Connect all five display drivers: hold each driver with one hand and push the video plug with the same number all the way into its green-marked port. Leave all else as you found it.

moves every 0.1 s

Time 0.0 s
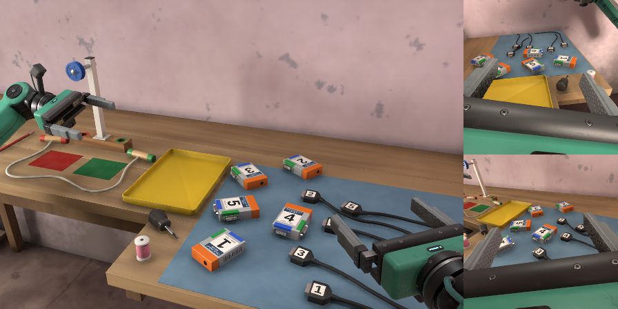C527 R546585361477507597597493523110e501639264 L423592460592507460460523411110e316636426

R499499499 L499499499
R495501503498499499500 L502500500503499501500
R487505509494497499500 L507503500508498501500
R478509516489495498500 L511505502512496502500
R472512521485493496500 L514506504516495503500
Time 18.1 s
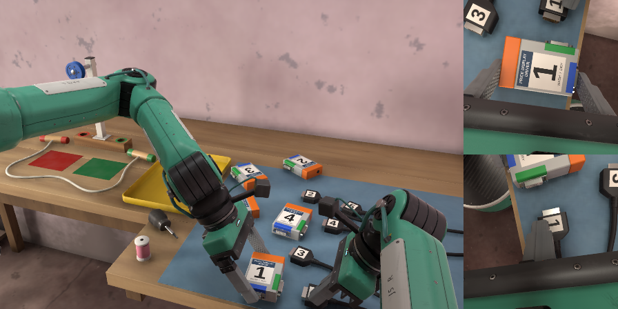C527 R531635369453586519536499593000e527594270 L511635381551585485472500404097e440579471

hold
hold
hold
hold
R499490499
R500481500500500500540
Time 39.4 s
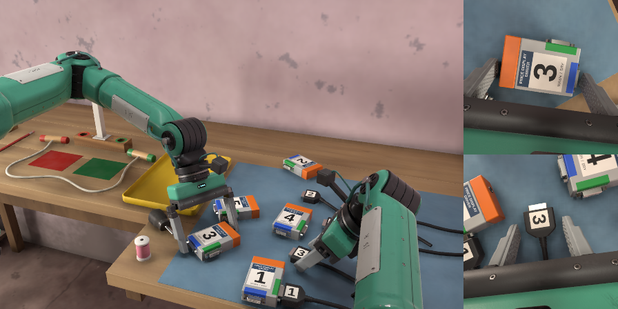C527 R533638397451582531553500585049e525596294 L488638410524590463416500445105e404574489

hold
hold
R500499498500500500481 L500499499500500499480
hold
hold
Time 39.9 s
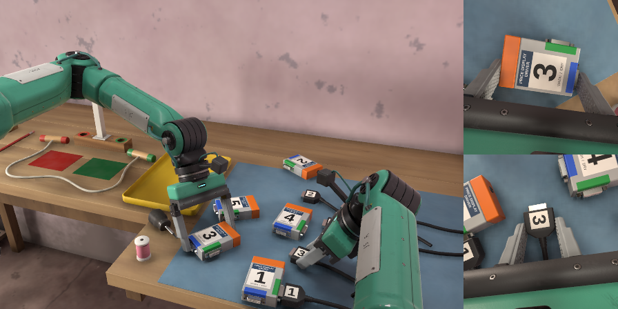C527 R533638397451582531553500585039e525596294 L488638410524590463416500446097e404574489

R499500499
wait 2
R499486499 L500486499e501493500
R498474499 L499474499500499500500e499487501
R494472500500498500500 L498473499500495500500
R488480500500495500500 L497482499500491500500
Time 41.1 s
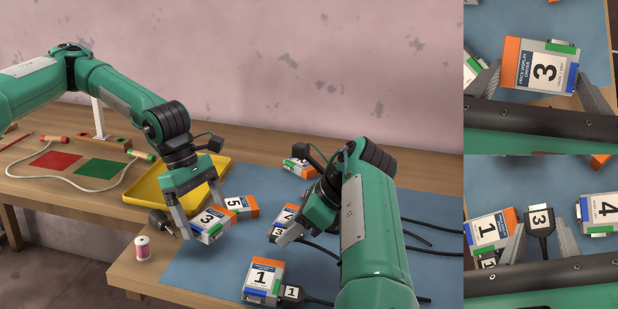C527 R521627400447582521538500593039e525591298 L486628410535590474442500419097e401569489

R478500503500491500500 L496499500500481500500
R478501503500491500500 L497500500500481500500
R479502503500491500500 L497500499500482500500e507499498
R480504502500492500500 L497502499500483500500
R481506502500493500500 L497504500500484500500
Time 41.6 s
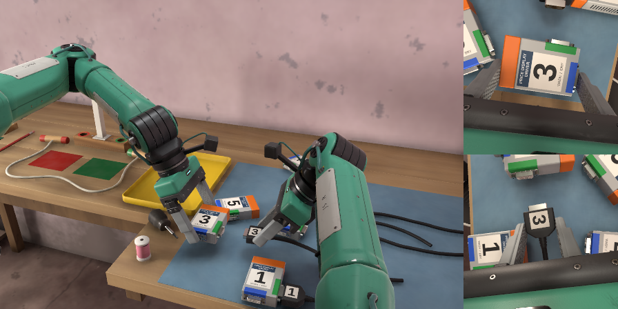C527 R510629402444582513523500597039e524592303 L485629411542590487472499404097e402570489

R485507501500494500500 L497505499501488500500
R488507501500495500500 L498506499501491500500
R490511501 L499513499500495500500
R490516501 L499519499
R491515500 L499518499
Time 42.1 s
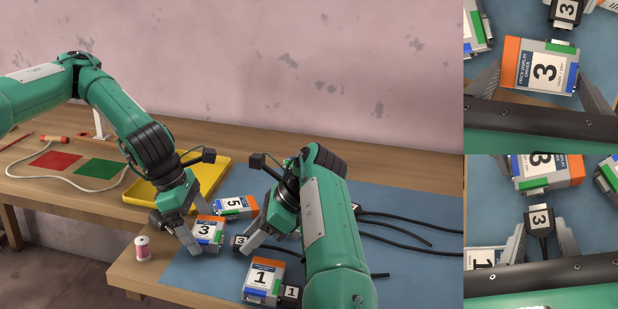C527 R504635403443582509517501598039e522596305 L485636411543590492483499402097e405574488

R494509500 L499511499
R497504499 L499505499
hold
hold
hold
hold
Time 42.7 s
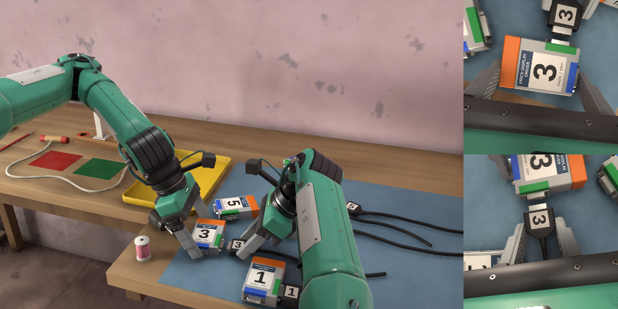C527 R503637403444582510517500598039e522597305 L485638411544590492483500402097e404575488

R497497499 L500502499
R496497500
R496497500501499500500
R497498500
R498499499500500500500
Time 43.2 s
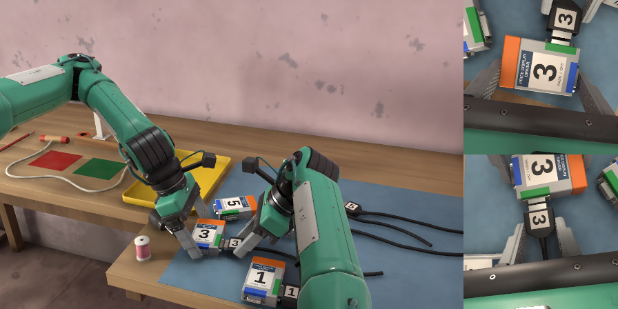C527 R501636403443582510517500599039e522597306 L485638411544590492483500402097e405575488

hold
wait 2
R499499499
R498499500
R497500500
R496500500 L501503498
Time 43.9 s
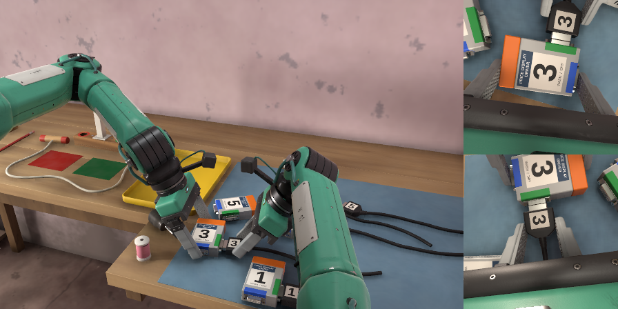C527 R500636403444582509517500599039e522597306 L485638411544590492483500402097e405575488

R494500500
R492501500 L502503498
R490501501
R488502501500499502500 L503504498
R487502501
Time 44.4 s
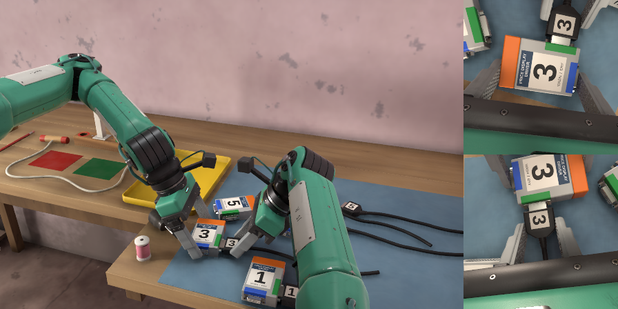C527 R499637404444582510517500599039e521598306 L485638411543590492483500402097e405575488

R488502501
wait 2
R492500501 L502503498
R495499500 L502502498
R499499499501500501500 L501502498
R501498499 L500501499
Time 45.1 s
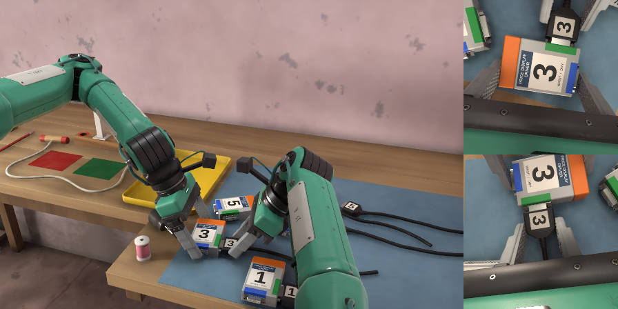C527 R499637404444582509517500599039e521598306 L485638411543590492482500402097e405575488

R502498499 Le502497499
R501499499 L499501499
R500499499 L499500499
R499499499500500500500
L499499499
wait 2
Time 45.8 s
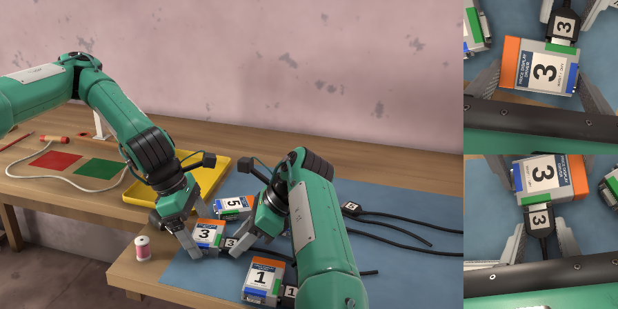C527 R499637404443582509517500599039e521598306 L485638411544590492483500402097e405574488

R499499499500500500518 L499500498500500500514
hold
hold
L500499499
hold
hold
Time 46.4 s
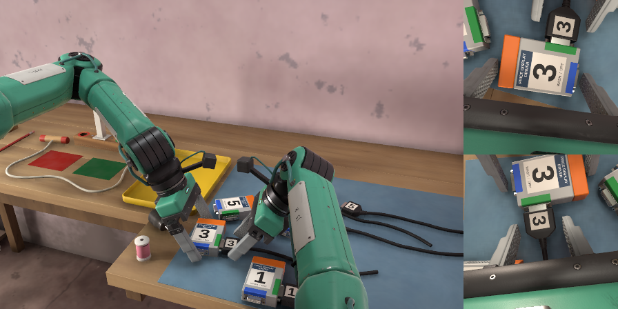C527 R499637404443582509517500599057e521598306 L485638411544590492483500402110e405574488

R499488499 L499485499
R501477498 L502473499
R510474497501502500500 L513471501500501499500
R522479495501504500500 L528477503500502498460
R535483494500505501500 L542483506500504498460e520492495
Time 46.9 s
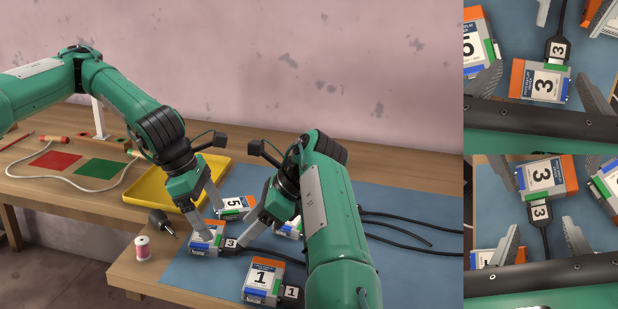C527 R505627403444582512521500598057e523593305 L493627412545589491480500402087e407570488

R542487494500506501500 L551487508500505497460e525493493
R543489494500507501500 L554490509499505496500e525497492
R543492493501507500500 L554492508499505496500e526501491
R543494493501507500500 L554496508499505496500e528504489
R544497492500508501500 L554499508499505496500e530505487
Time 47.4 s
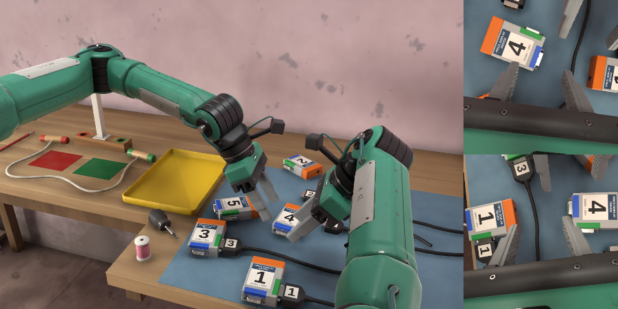C527 R529623400444581519533500594057e525588303 L522624417548586485471499404058e421568483

R544500493500508501500 L555502509499505496500e530505486
R544503493501507500500 L555505509500505495500
R540504494501506500500 L551507508500504496500
R535505494500506500500 L544507507499504496500
R528505495500505500500 L535507506499503497500
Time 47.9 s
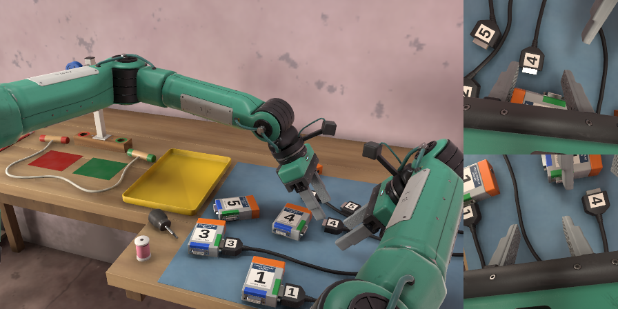C527 R551625397446580527544500590057e524584307 L549627421552583479463499407058e436572475

R520504496500504499500 L525505505500502497500
R510501498 L514503502
hold
R499499499500500500500
L498499499500500500500
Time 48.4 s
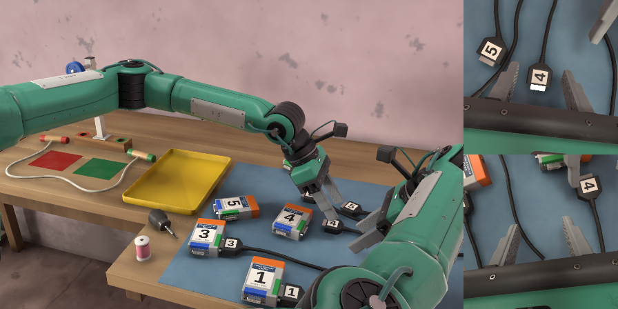C527 R556626397447580528547500588057e524583310 L554628422553582478461500408058e440575472

R498499499 L499499499
hold
hold
L499505498500501500500
L498513498
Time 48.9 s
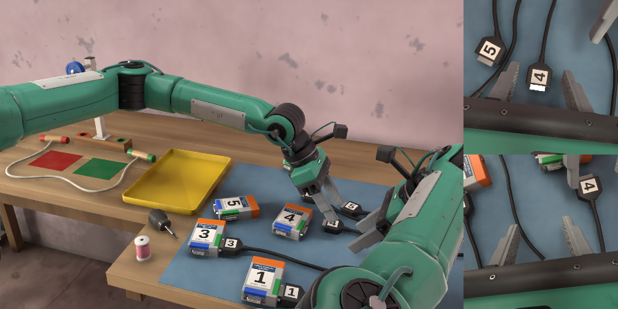C527 R555626397447580528547500588057e524583310 L554630422553582477461500408058e440575472

L498518498500501500500
L499518499
L500515499
L499510499
L499505499
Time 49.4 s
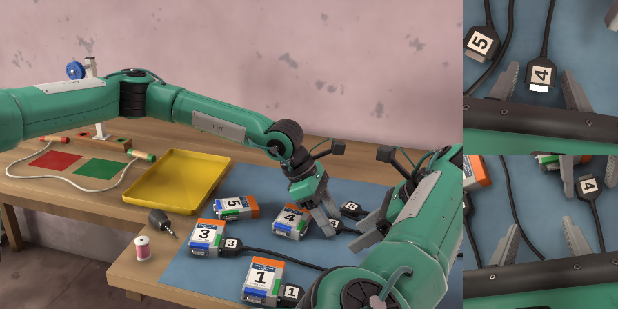C527 R555626397447580528547500589057e524583310 L554638422552582477460500408058e440580472

hold
hold
L499498499500500500489
hold
L499499499
hold
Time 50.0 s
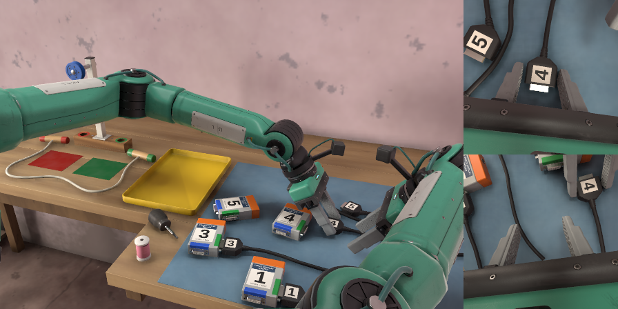C527 R555626397447580528547500588057e524583310 L554638422552582477460500408047e440580472

L499499499501500500481
hold
L500500499
hold
hold
hold
